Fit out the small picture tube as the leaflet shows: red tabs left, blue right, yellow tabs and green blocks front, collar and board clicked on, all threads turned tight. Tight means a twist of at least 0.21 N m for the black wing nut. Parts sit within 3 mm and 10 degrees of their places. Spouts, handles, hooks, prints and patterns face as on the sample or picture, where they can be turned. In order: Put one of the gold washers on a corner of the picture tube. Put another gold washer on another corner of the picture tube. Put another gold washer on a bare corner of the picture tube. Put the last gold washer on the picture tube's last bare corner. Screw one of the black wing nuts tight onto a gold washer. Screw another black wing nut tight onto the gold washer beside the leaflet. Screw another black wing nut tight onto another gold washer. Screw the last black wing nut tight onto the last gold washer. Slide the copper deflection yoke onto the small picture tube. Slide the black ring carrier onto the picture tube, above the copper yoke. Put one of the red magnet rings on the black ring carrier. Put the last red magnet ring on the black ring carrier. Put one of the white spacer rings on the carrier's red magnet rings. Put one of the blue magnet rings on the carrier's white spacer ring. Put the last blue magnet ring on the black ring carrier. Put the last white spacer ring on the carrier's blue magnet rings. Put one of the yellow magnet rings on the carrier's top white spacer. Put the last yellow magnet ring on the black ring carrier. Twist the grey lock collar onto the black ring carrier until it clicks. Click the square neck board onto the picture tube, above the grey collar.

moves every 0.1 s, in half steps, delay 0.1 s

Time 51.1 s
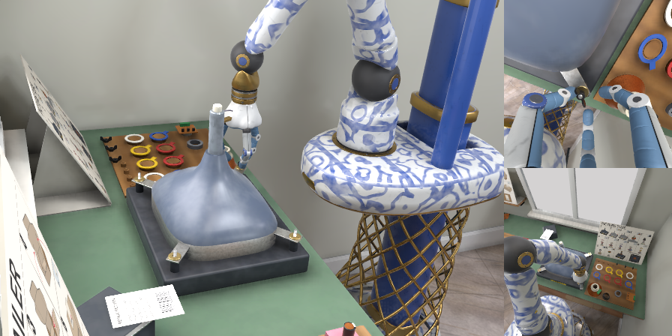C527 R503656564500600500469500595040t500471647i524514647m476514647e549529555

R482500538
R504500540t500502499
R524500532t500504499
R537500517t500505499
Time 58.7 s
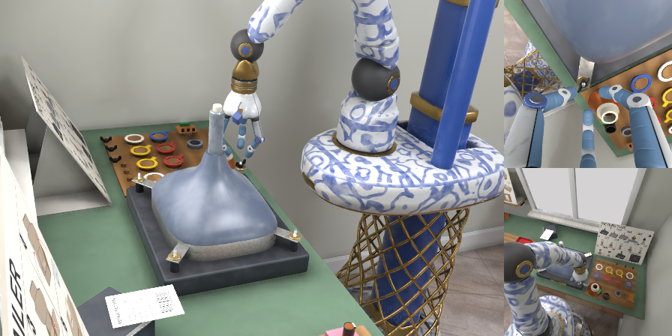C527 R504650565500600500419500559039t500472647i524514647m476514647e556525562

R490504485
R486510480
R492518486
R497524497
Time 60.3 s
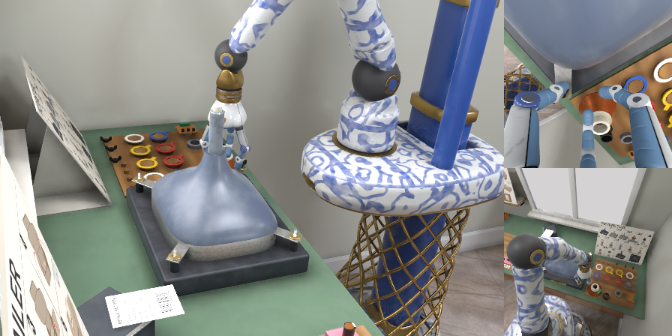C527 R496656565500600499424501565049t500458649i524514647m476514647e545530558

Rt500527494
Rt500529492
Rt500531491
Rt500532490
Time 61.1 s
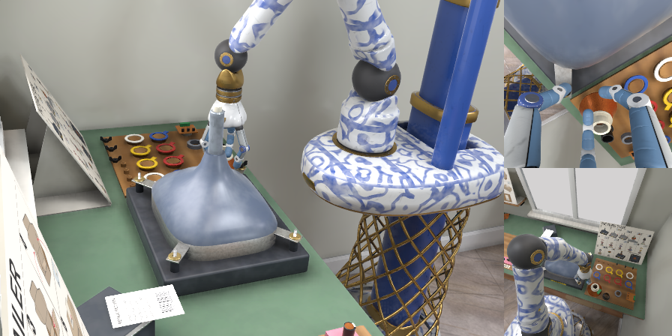C527 R496656566501600498425501566045t500463649i524514647m476514647e544530558

R491500528t500537485
R492500525
Rt500538484
Rt500538483
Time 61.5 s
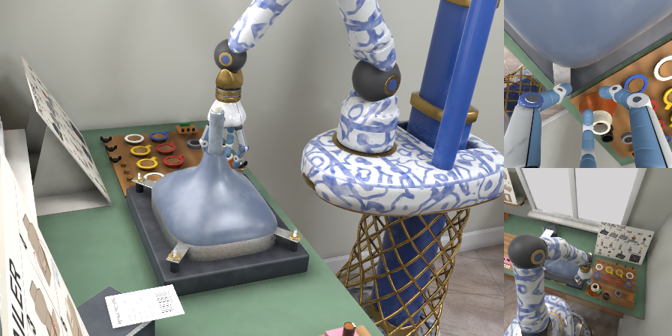C527 R496657566501600498425502566045t500463649i524514647m476514647e544530559

Rt500536484i502502500m498501500
R495500517t500534484i504502500m496502500
R501500504i504502500
R501496502
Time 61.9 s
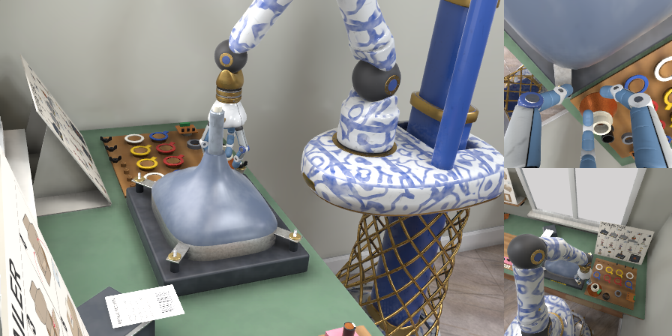C527 R497657565500600499425501566046t500468646i527515647m473516647e545530558

R497488503
R492476506
R490462510t500520491i499500500m501499500e525488503
R481456515500506500500t500503499i494497500m506496500
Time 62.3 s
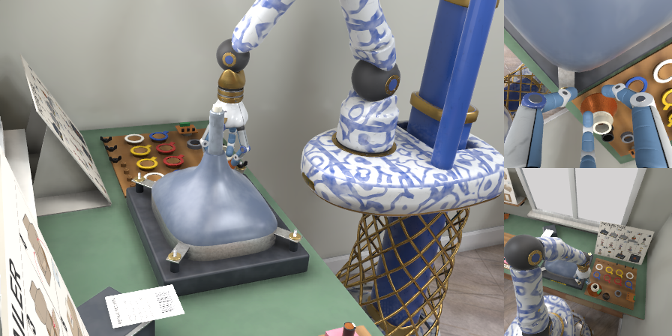C527 R496653565499600500424500565035t500487639i528516647m472516647e548529558

R473466514500514500500t500484507i490494500m511494500
R448484519502524499500t500481508i490494500m511494500
R423500529502532499500t500496503i498499499m502499499
R404514537500538500500t500513497i488493493m512493493
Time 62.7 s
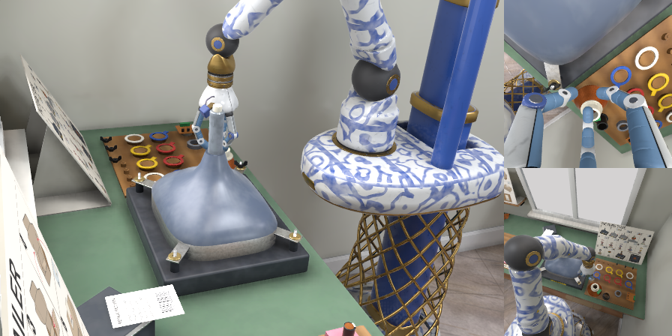C527 R486649569500600500436500577031t500472646i519511647m482510647e543532556

R402522538498538501500t500501501i497498500m503498500
R402526538498538501500t500502501i498499501m502499501
R401528536501538502500t500500502i502501503
R401528536501538502500i500500501
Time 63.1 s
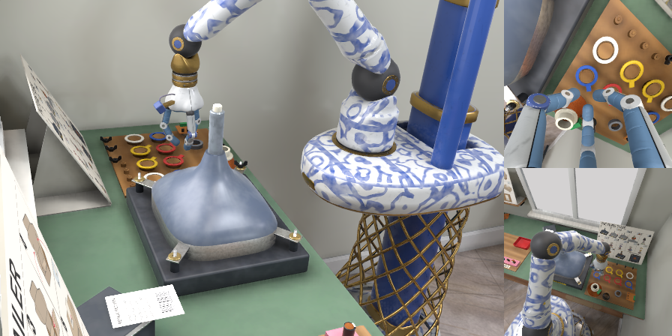C527 R465654577501600500460500592022t500478646i516509646m485509646e525545554

R402528538500538503500t500504500
R402530538500538503500t500510495i486492493m514492493
R404532537500538503500t500500501i500500501m500500501
R407534534500538503500t500504499i495497498m505497498
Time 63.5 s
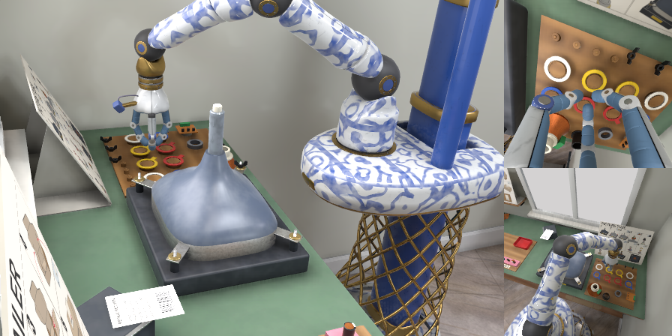C527 R444660585501600500488500599006t500486644i509505643m492505643e510562558

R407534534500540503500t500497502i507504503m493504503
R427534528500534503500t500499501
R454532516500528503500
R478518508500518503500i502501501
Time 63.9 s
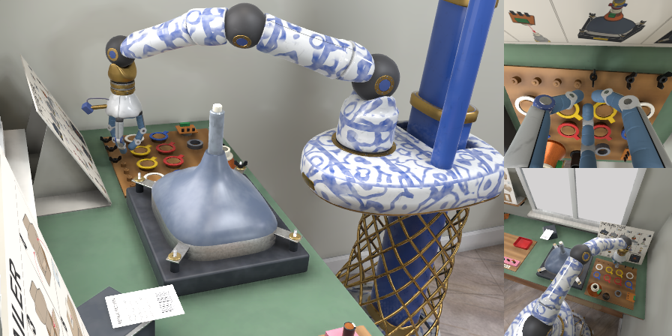C527 R428667591501600500513500599017t500483646i515508646m486508646e501579566

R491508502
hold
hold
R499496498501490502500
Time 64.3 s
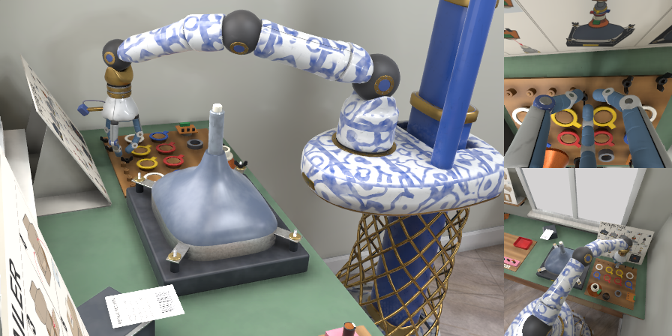C527 R427668591500600500516500599019t500483647i515509646m485509646e500581567

R499496498504480502500
R500496497507474499500
R502496499509468498500
R502496499509464498500
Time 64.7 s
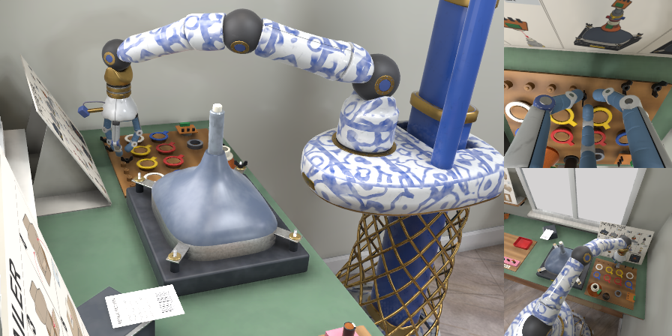C527 R427667591500600504498496600019t500483647i515509646m485509646e501580566

R502496499507464499500
R500496497507466499500
R500496497507464497500
R500496497509464495500
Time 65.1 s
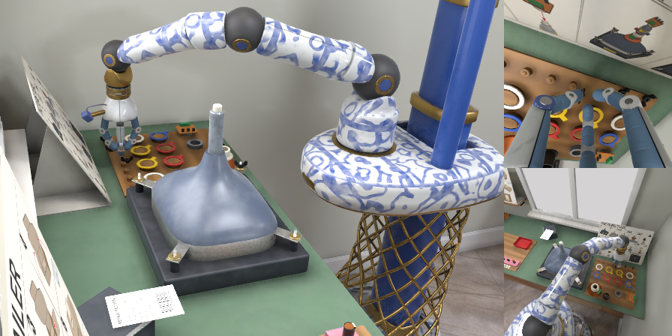C527 R427666591499600510471491595019t500483647i515509646m485509646e501579564

R500496497509464495500
R502496496509466495500
R502496496509466495500
R502498496508466494500
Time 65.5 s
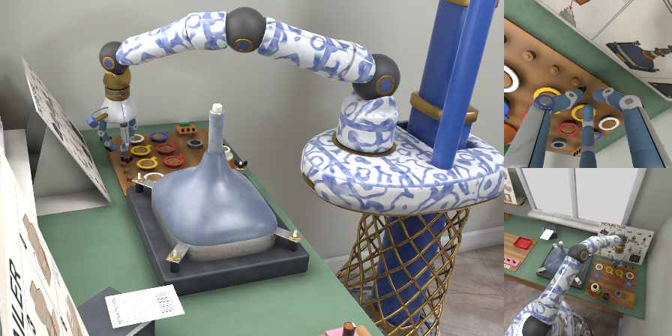C527 R428665590500599516447486584019t500483647i515509646m485509646e502578562

R500498497508466494500
R500498497508464494500
R502496496508466494500
R500498497506472495500e503502485
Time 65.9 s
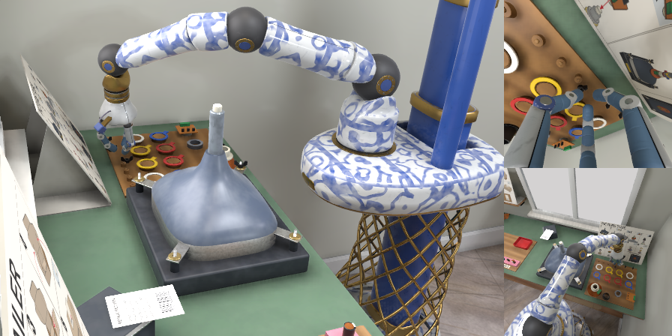C527 R428665590499598522427485567019t500483647i515509646m485509646e503577560

R500502497506478495500
R499502498503488497500
R500500500502496499500
R501500502
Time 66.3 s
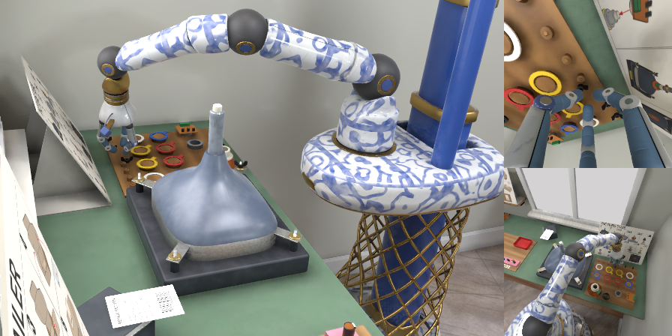C527 R428665589499597524420485558019t500483647i515509646m485509646e503578558

hold
R500500500498502501500
R501498502497508503500
R505496503495518504500
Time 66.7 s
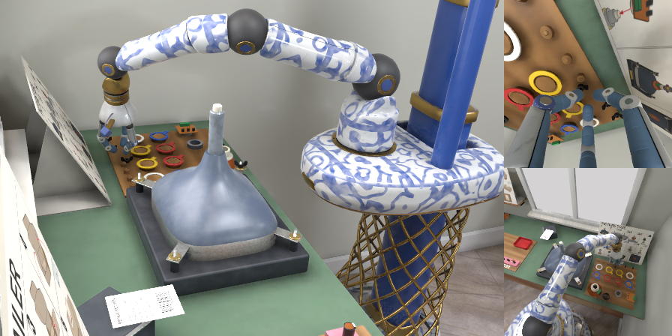C527 R428665589499597523421485560019t500483647i515509646m485509646e503578558

R508498504494528505500
R508500504492532506500
R508500504492534506500
R507500505492534506500
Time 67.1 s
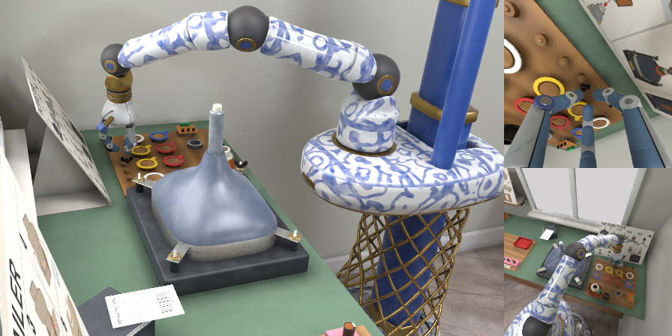C527 R429665590499598519438485577019t500483647i515509646m485509646e503576559

R508502504492536506500
R508502504492536506500
R508500504491534505500
R508502504493534503500
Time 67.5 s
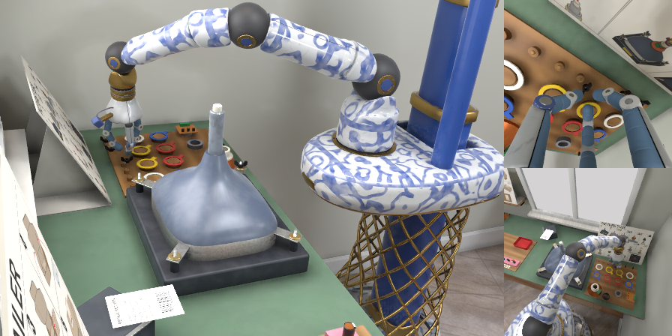C527 R431666591499599513460488591019t500483647i515509646m485509646e503575560

R508502504493536503500
R508502504491536502500
R507502505491536502500
R507502505491534502500
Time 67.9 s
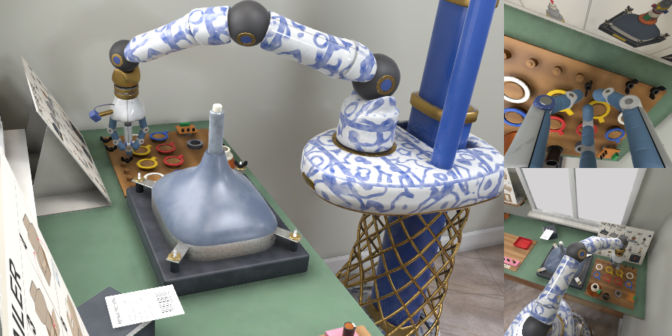C527 R433666591500600507486493599019t500483647i515509646m485509646e503574562

R508502504491534502500
R508502504493534501500
R507504502494530499500
R505506503496522501500
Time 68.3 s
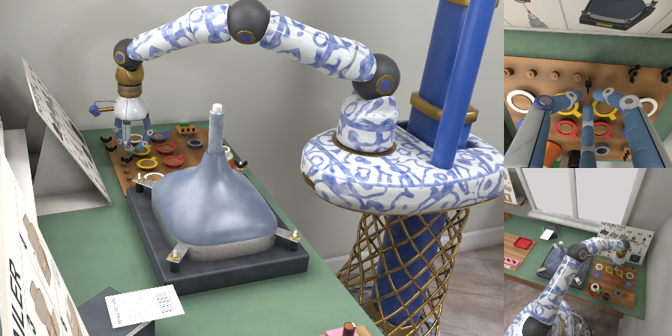C527 R434667592500600501511499599019t500483647i515509646m485509646e503574563

R503504503497512500500
R501500502
R500500500500500500500
hold
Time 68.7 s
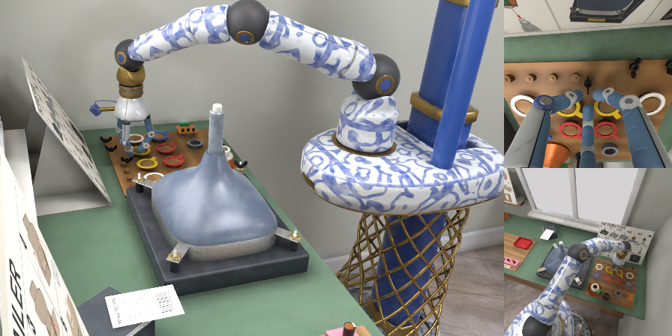C527 R435668592500600500516500599019t500483647i515509646m485509646e503574563

R500502500
R500514500
R501528502t500503500i498499500m502499500
R501526502t500505500i496498500m504498500
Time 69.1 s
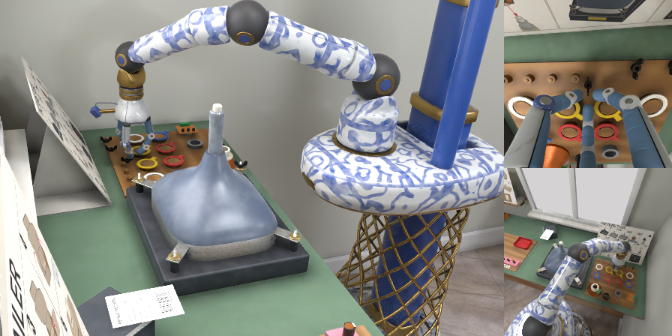C527 R435671592500600500516500599018t500483647i515508647m485509646e502575563

R502516499t500505500i496498500
Rt500505500i496498500m504498500
Rt500505500i496498500m504498500
Rt500505500i496498500m504498500
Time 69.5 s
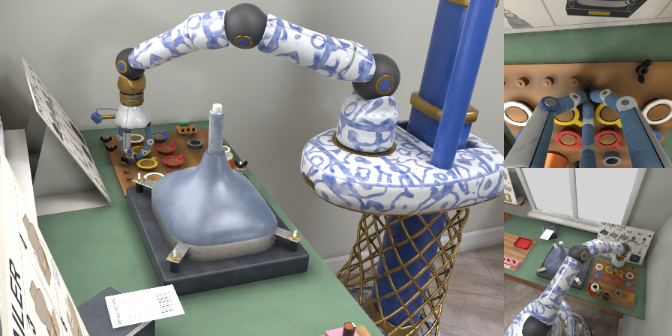C527 R435673592500600500516500599007t500490647i511506647m490506646e502576563

Rt500505500i495497500m504497500
Rt500501500i499499500m504497500
R500498500m504497500
R500490500t500504498i496497497m502499498
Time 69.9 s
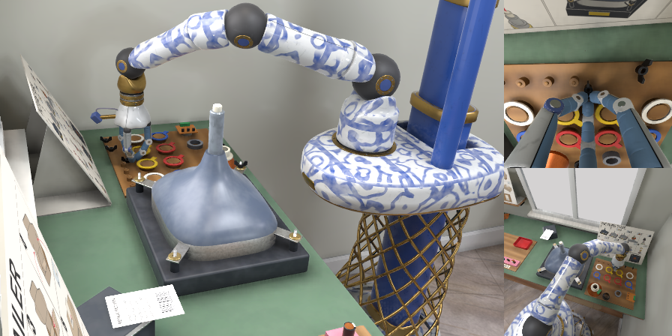C527 R435672592500600500516500599002t500491648i509506648m493504647e502576563

R502478499t500509496i490494495m507496495
R502466490t500513494i486491492m511494492
R508458478t500513493i485490490m512493491
R515452455t500511494m511493493
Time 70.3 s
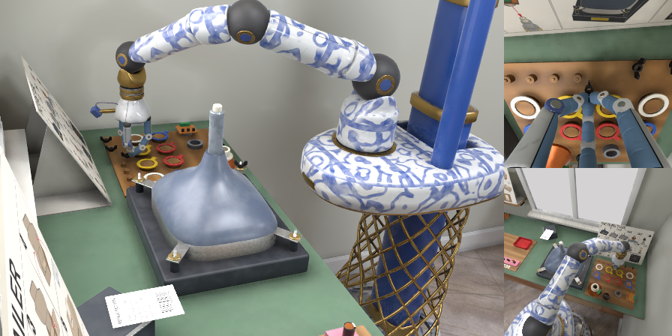C527 R436666590500600500516500599000t500494647i507506647m495503645e504572562

R521450434t500509495i488491492m509495495e532460451
R527454419t500508496i490492494m506496497
R530458409m507496496
R531460408
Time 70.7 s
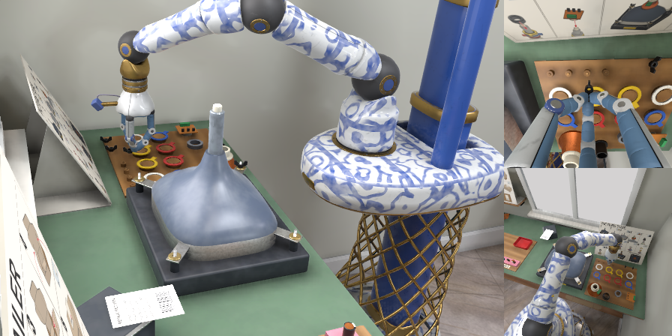C527 R441656573500600500516500599000t500494647i507506647m495503646e512563551

R531462408
R531464405
R530466406
R530470409500500500500
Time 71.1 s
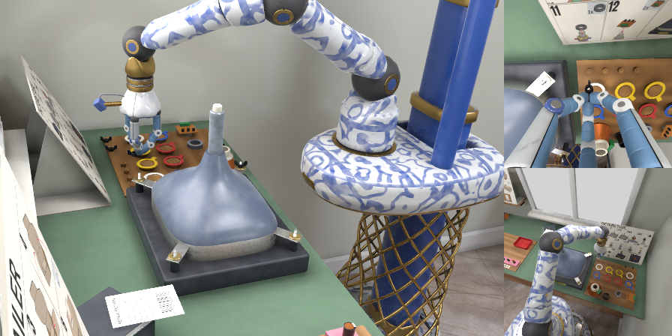C527 R448649553500600500516500599000t500494647i507506647m495503645e522556541

R527478419
R520490442
R512502464
R506506485
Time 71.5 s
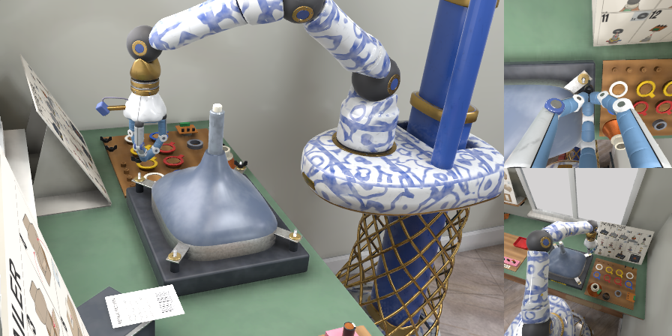C527 R452646540500600500516500599000t500494647i507506647m495503645e527554536

hold
hold
Ri491491494
R500502500
R502510499499500506500
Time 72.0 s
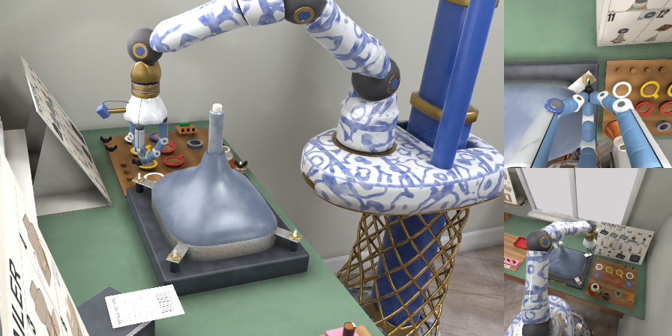C527 R452647540500600500516500599000t500494647i508506647m495503645e527554535

R503520500499500511500
R504522499499500514500e517494486
R504520499500500513500e516496487
R503512500
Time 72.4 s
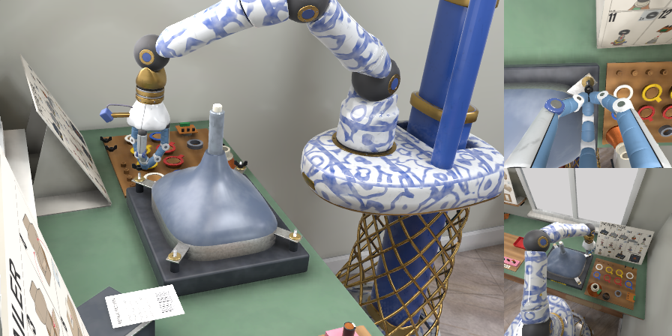C527 R453651540492600499516502599000t500493647i508505647m495503645e530553533

R498504501500500503500
R497502500
R500502497
R504500499
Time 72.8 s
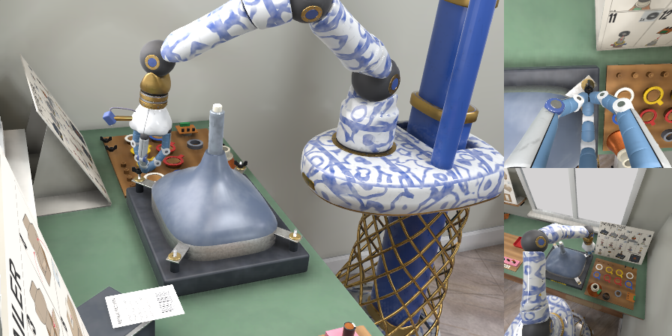C527 R453652540490600499516502599000t500493647i508505647m495503645e530553533

R504500502
hold
R500502503m507497496
R498504501
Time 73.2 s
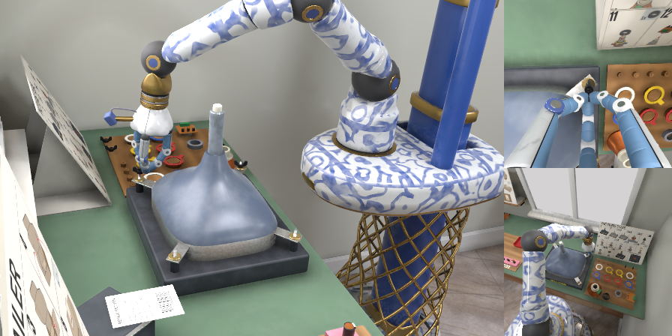C527 R453652540490600499516502599000t500493647i508505647m495503645e530553533

R499506498
R499508498
R500510500
R500508500
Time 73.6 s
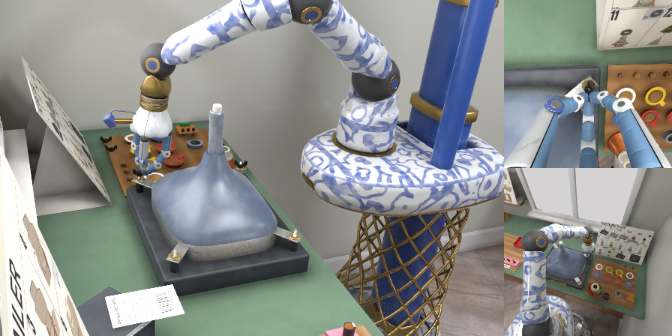C527 R453654540490600499516502599000t500493647i508505647m495503645e530554533

hold
R500500500i490490493
hold
R500500500500498500500t500506497i492492495m505497497
R496502498502486493500t500502499i497497499m502499499
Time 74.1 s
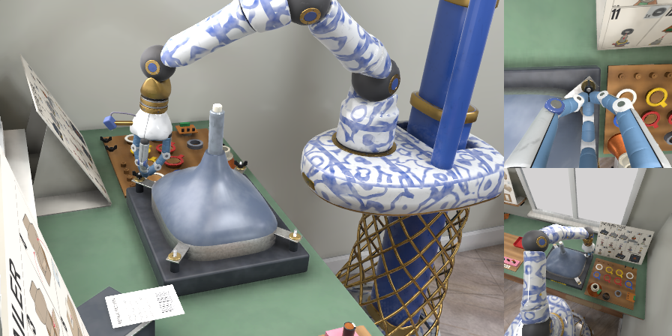C527 R453655540490600499516502599000t500494647i508505647m495504645e529554533

R492502499503474485500t500499500i501500500m499500500
R489504499501468486500i501500500m499501500
R486504496501468492500t500498500i503500500m499501500
R483504495501468494500t500497500i505500500m500501499
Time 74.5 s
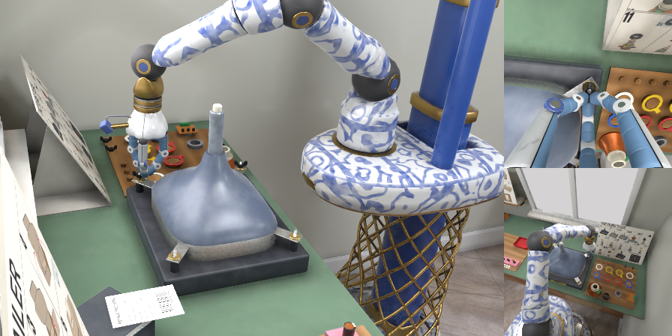C527 R452655540498600500497500600002t500492647i506508646m492504647e525557535

R479504496500466497500t500492500i509501501m497503499
R476502499498466501500t500485500i517505501m492506499
R473504499498466501500t500479499i524508501m487510498
R474504503498466501500t500479498i524507500m487511498
